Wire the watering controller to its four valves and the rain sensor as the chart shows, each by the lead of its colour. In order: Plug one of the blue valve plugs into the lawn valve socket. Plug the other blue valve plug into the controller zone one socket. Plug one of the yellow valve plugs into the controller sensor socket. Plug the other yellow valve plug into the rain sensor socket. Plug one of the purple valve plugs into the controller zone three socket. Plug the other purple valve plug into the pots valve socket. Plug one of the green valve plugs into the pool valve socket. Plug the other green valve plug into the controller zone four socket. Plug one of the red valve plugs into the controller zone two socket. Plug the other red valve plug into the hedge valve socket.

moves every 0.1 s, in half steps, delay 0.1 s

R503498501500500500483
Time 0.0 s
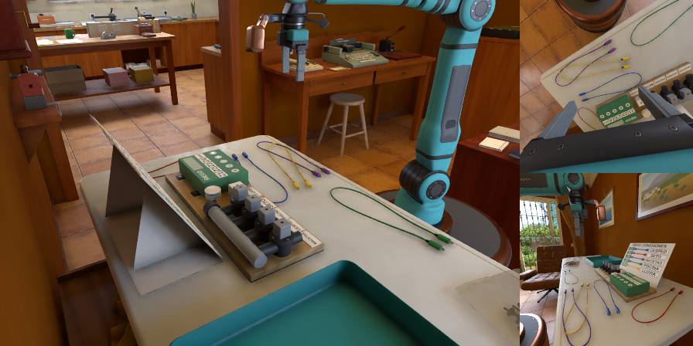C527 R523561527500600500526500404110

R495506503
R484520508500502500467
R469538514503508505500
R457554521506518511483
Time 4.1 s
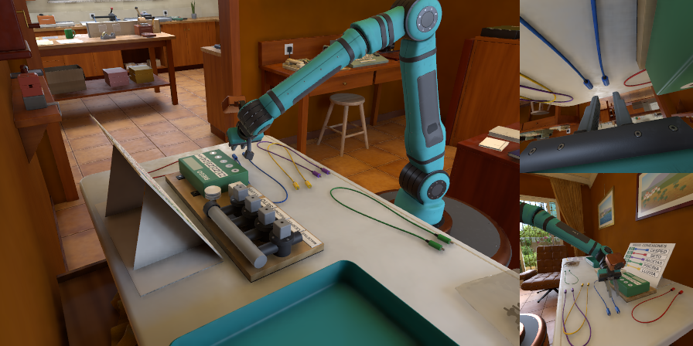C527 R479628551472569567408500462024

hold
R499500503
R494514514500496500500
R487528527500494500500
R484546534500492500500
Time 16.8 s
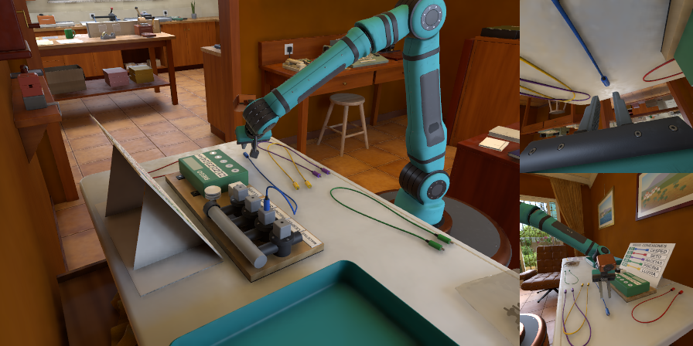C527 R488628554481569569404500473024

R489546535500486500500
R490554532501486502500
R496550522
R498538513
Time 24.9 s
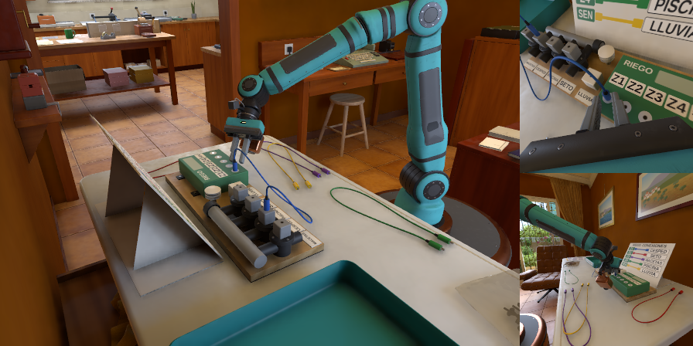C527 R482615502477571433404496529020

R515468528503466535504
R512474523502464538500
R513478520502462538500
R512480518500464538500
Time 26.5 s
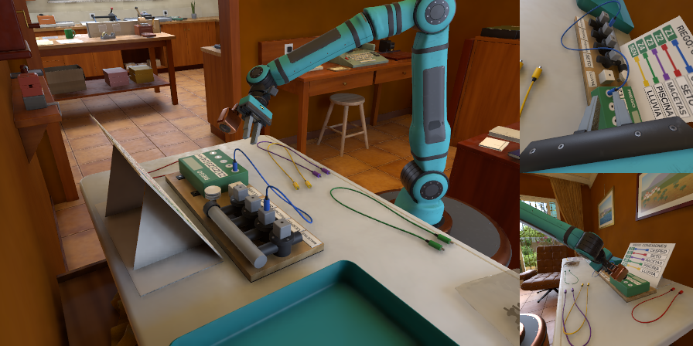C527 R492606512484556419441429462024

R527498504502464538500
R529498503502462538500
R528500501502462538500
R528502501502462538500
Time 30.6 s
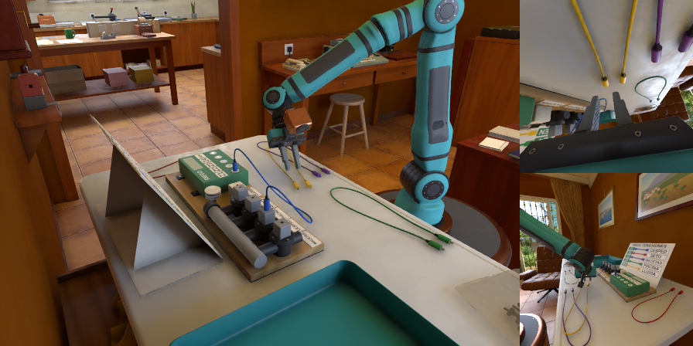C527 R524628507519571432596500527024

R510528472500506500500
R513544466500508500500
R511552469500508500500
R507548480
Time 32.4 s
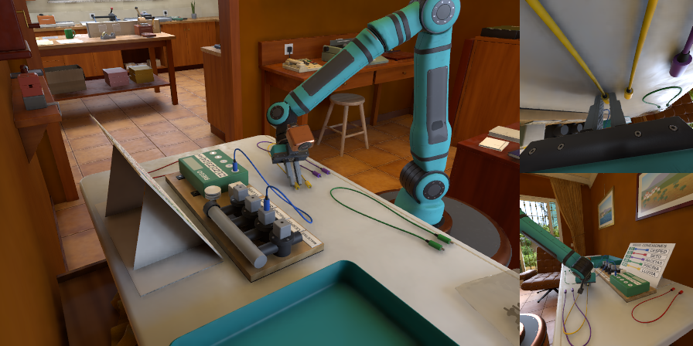C527 R526638502516571431598500522012

R529416532515486519500
R530414534523480526500
R525418534528476531500
R517424536530472534500
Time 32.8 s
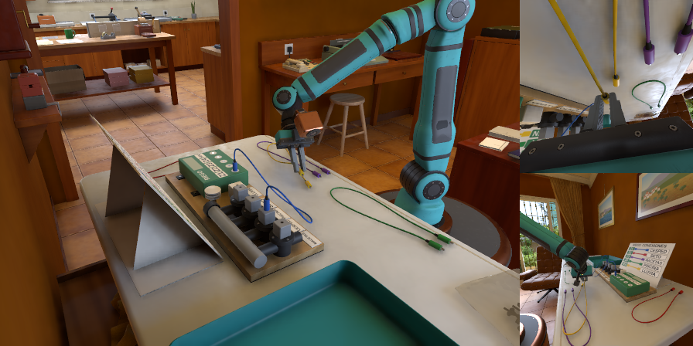C527 R531625507512579440595509531012

R509428538531472536500
R500432543531472536500
R489436547531472536500
R476444549531474533500
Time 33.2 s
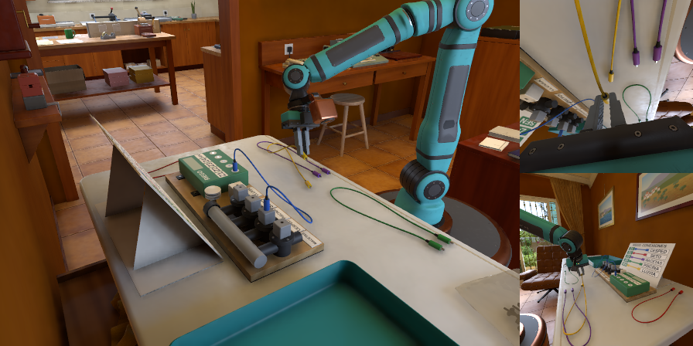C527 R532615513505588453587519545012

R463452549531474533500
R454460550532474535500
R445470550531472536500
R440478548531472536500
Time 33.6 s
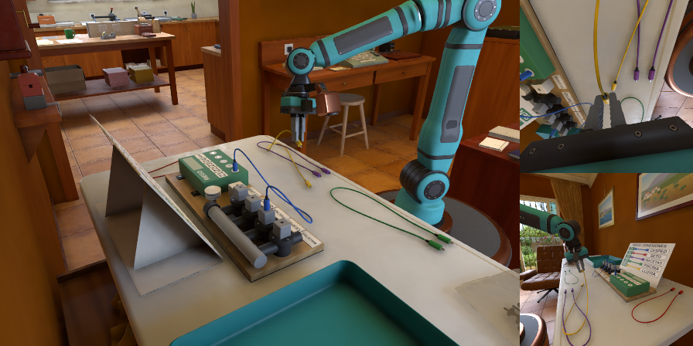C527 R526608520494595468575525561012

R435486544531472536500
R431490541531472536500
R429494538531474536500
R429496536531474536500
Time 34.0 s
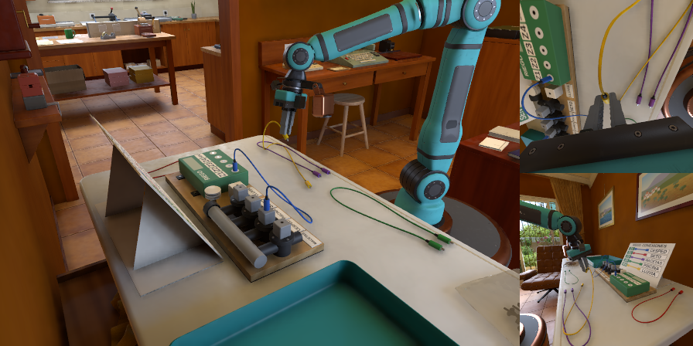C527 R516606527480596481559527576012

R425498533531474536500
R424500527531472536500
R421504522531472536500
R420508516531472536500
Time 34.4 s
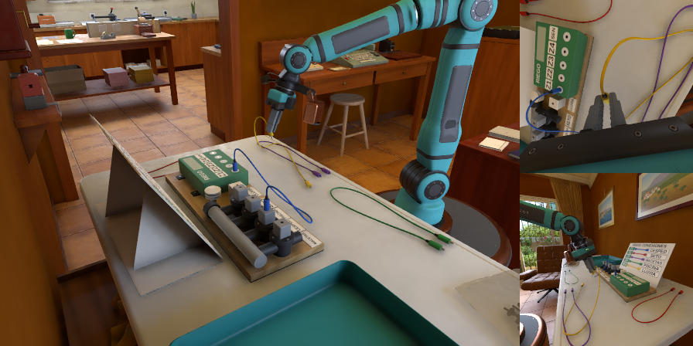C527 R504606532464593492543524587012

R420510511531474538500
R420510504531474538500
R420512500529472537500
R419516493529472537500
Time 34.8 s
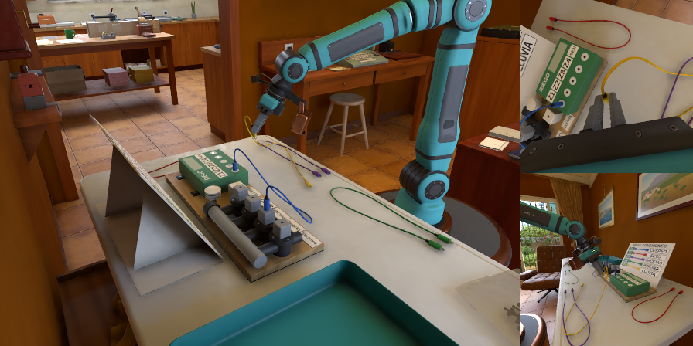C527 R491608534447585501526515596012

R416520488528472535500
R417522481525478530500
R420522477519482524500
R429520477
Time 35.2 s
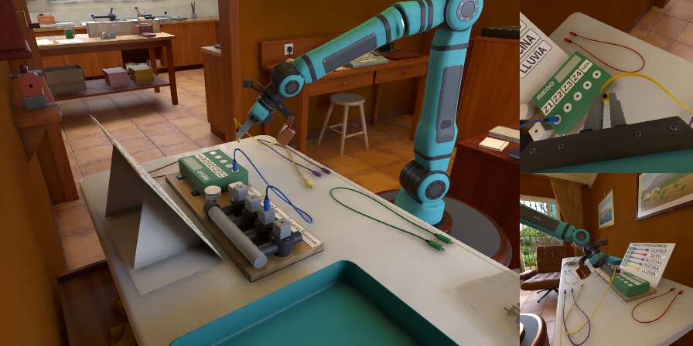C527 R476611532432573505509502600012

R442516481
R464510488
R483504493
hold
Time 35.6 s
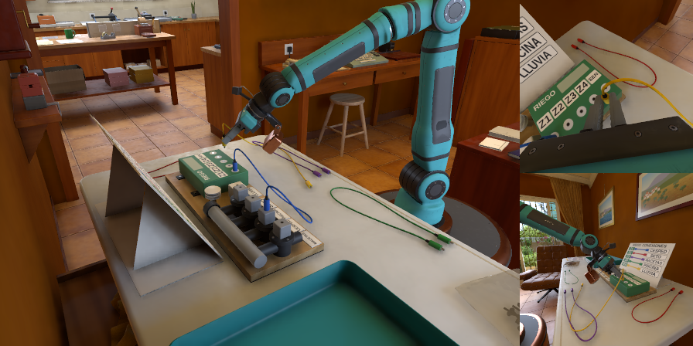C527 R469614530430571504507500600012

hold
hold
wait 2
R489498501
R476500502
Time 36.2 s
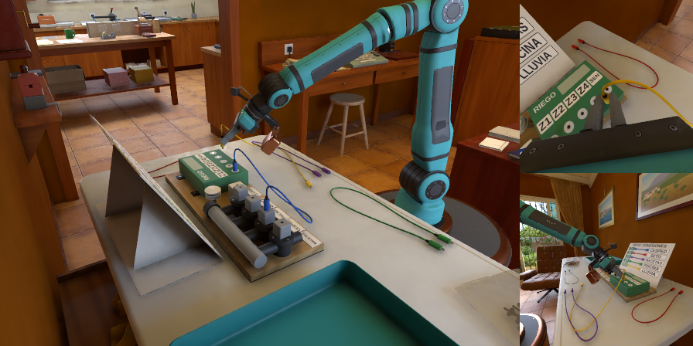C527 R468614529429571504507500600012

R463504504
R459506504
R465510503
R473512501
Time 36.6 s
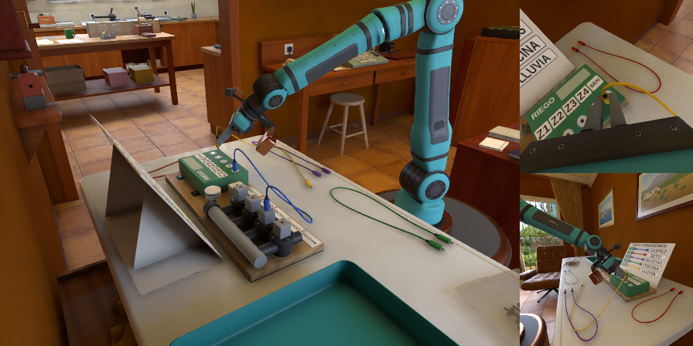C527 R463615530430571504507500600012

R485514501501500502500
R494514501
R498514501
R500516500
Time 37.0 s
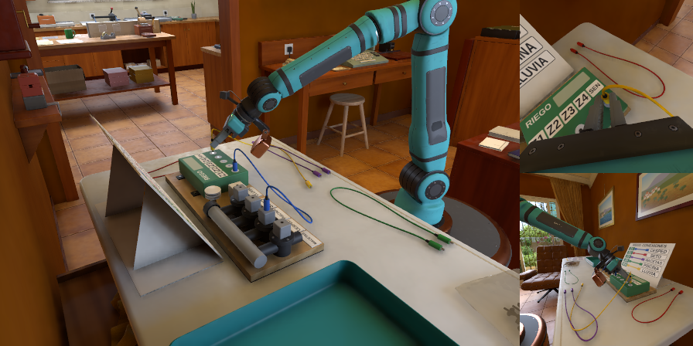C527 R460617530429571505507500600012

R500516500
R500522500
R500526500
R500530500
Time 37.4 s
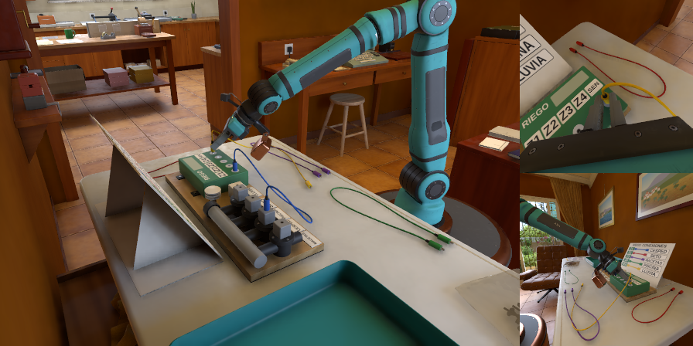C527 R460619530428570505507500600012

R500530500
hold
hold
hold
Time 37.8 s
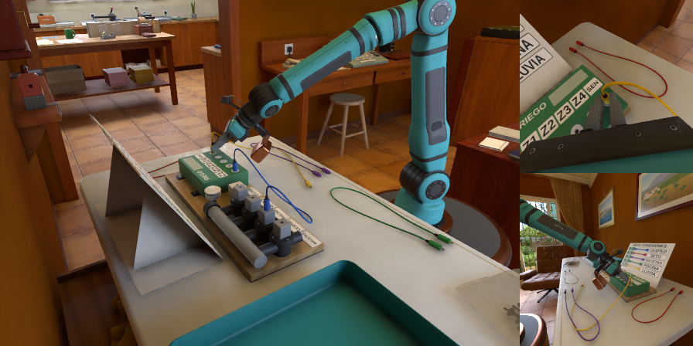C527 R460620530428569505507500600012

R500508500
R500498500
R500496500
hold
hold
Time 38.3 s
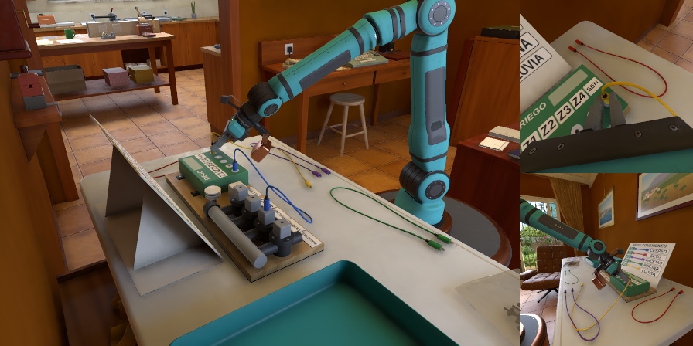C527 R460620530429570505507500600012

hold
R500496500500500500510
R500496500500500500508
hold
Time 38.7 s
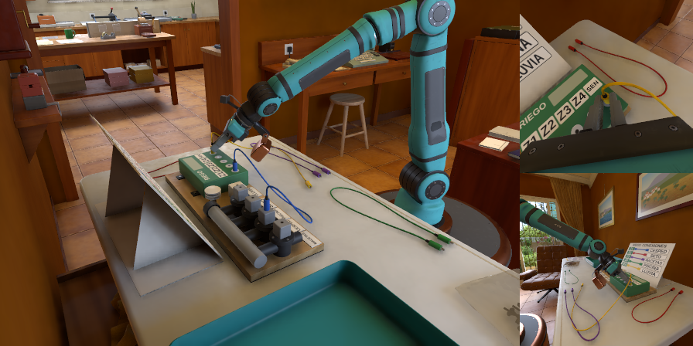C527 R460620530429571505507500600021

hold
R504494500
R515482499
R529468498
R546448496496502497500
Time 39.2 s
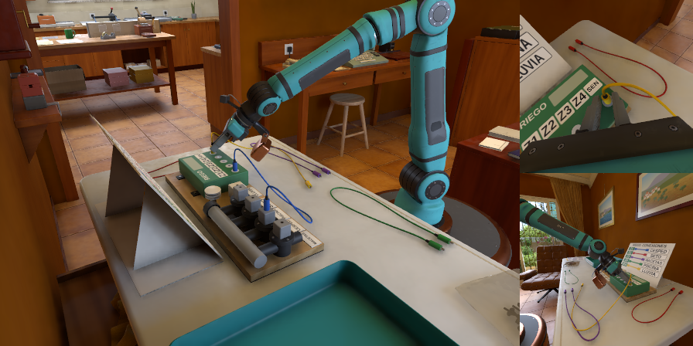C527 R461619530429571505507500600020

R561434495494506492500
R567430494484514483500
R569436493480518475504
R567444489474522469500
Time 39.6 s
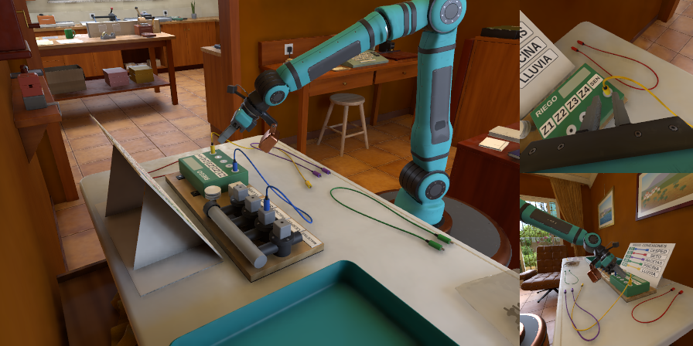C527 R470610529433574504511504599020

R566454487472524465500
R568460486472526465500
R569466486472526465500
R571472485472526465500
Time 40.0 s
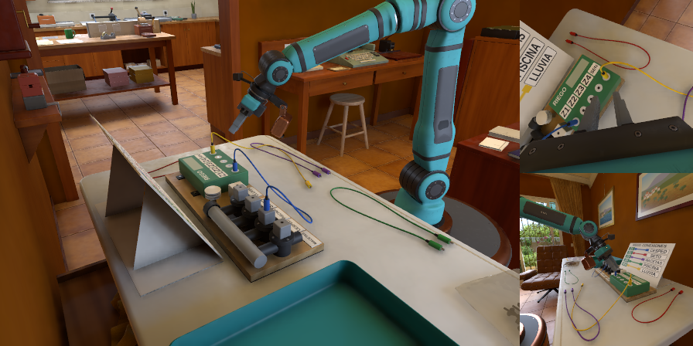C527 R481602527449586500528516595024

R573478484470526466500
R573486484470526466500
R572492482470524466500
R572498482471524463500
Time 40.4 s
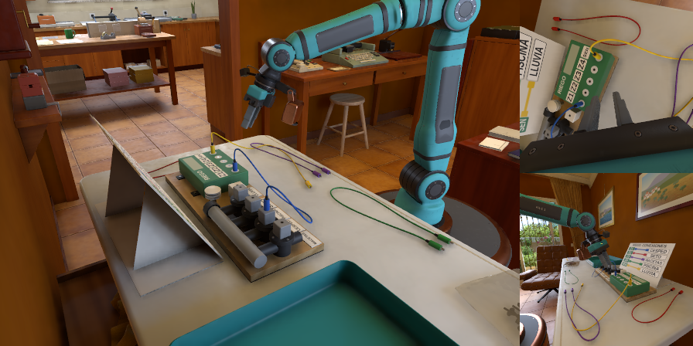C527 R491600525463593493542523588024

R571502480471526463500
R572506482471526463500
R571508480472526465500
R571510480472526465500
